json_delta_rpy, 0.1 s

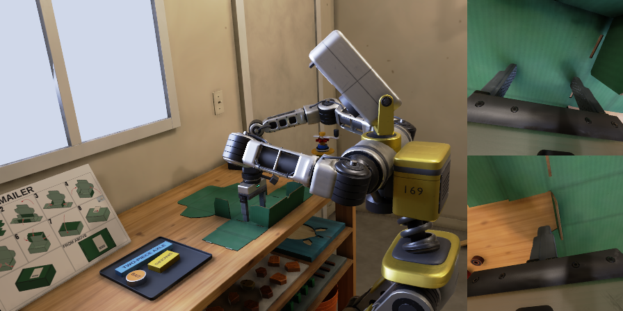R 580 -187 64, 3 0 -100, 3 100 0, 0. L 474 17 15, 1 0 -100, 3 100 0, 94. Base. Camera -277 1074 622, 59 -76 -29, -80 -59 -10

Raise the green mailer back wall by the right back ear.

{"right": {"position": {"x": 9.1, "y": 4.8, "z": -4.0}, "rotation": {"roll": -0.2, "pitch": -1.7, "yaw": 0.0}}}
